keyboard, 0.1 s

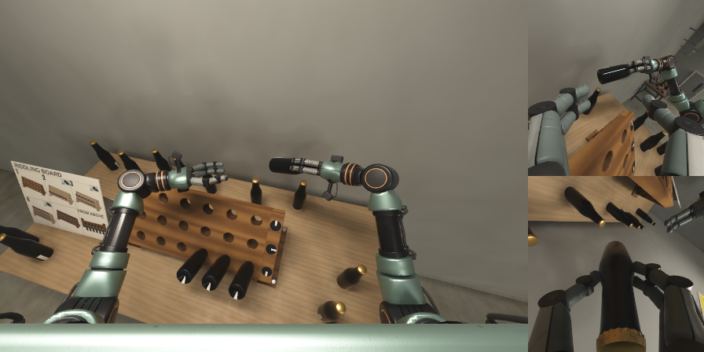R 118 487 423, -70 45 55, -68 -65 -33, 41, tips 0 -29 145, 12 29 146, -12 28 146. L -134 478 390, 95 11 28, 30 -47 -83, 74, tips 0 46 145, 12 -45 147, -12 -45 147. Base. Head 0 52. Camera 862, 0 78 62, 100 0 0

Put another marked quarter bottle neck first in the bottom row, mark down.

R> a10 r14 w5 i4 q1 j2 x15 L> d9 r12 w10 k6 q2 l4
